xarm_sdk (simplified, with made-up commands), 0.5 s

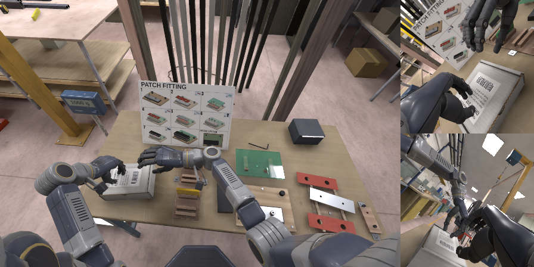R 415 193 957, -2 80 -60, -2 60 80, 51, tips 15 14 125, 21 80 126, 4 80 126, -13 81 122, -28 83 110. L 402 321 911, 0 0 -100, -93 36 0, 21, tips 15 -30 124, 24 -67 126, 6 -65 125, -10 -40 66, -22 -39 59. Base. Head 0 52. Camera 109 3 1559, 61 0 -79, 0 -100 0
right.set_servo_cartesian([414.5, 193.0, 957.3, 127.0, 0.0, -178.2])
right.set_gripper_position(451)
right.move_thumb(15.1, 14.0, 124.5)
right.move_index(20.9, 79.8, 125.7)
right.move_middle(4.0, 79.9, 125.7)
right.move_ring(-12.9, 80.6, 122.0)
right.move_little(-27.8, 82.8, 109.7)
left.set_servo_cartesian([402.4, 320.6, 910.9, 179.9, -0.2, -111.3])
left.set_gripper_position(189)
left.move_thumb(14.6, -29.6, 124.2)
left.move_index(24.3, -67.1, 126.2)
left.move_middle(6.2, -64.8, 125.5)
left.move_ring(-9.8, -40.1, 65.8)
left.move_little(-21.7, -39.2, 59.2)
base.move(0.0, 0.0, 0.0)
head.move(0.0, 52.0)

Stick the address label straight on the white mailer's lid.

right.set_servo_cartesian([386.7, 151.9, 1009.9, 126.9, 0.0, -178.1])
right.set_gripper_position(526)
right.move_thumb(14.8, 9.7, 124.0)
right.move_index(20.9, 83.8, 125.7)
right.move_middle(4.0, 84.4, 125.3)
right.move_ring(-12.8, 85.0, 122.0)
right.move_little(-27.7, 87.4, 109.5)
left.set_servo_cartesian([402.8, 304.6, 900.1, 179.9, -0.2, -111.2])
left.set_gripper_position(179)
left.move_thumb(14.7, -29.7, 124.2)
left.move_index(23.8, -65.4, 125.7)
left.move_middle(6.2, -64.5, 125.7)
left.move_ring(-9.9, -40.6, 65.0)
left.move_little(-21.0, -39.0, 59.0)
base.move(-0.1, 0.0, 0.0)
